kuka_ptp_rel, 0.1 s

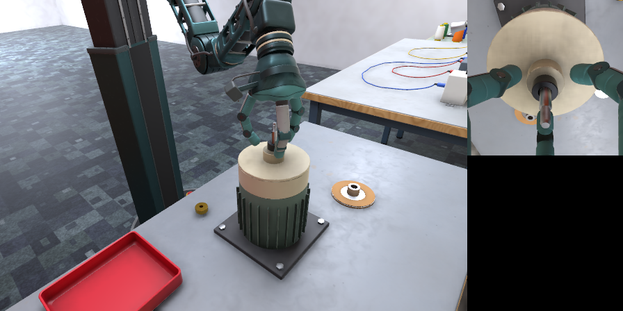R joints 41 39 86 -15 -88 -162, 472 -376 954, 0 0 -100, -44 90 0, 54, tips 0 -34 152, 31 18 152, -31 18 152. Torso joints 666. Base. Camera 568 -851 1224, -30 80 -53, 94 32 -5

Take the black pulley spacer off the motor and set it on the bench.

GRIP(34.9)
SET_thumb({thumb_x 0.0, thumb_y 4.7, thumb_z 0.0})
SET_index({index_x -3.9, index_y -2.2, index_z 0.0})
SET_middle({middle_x 3.8, middle_y -2.2, middle_z 0.0})
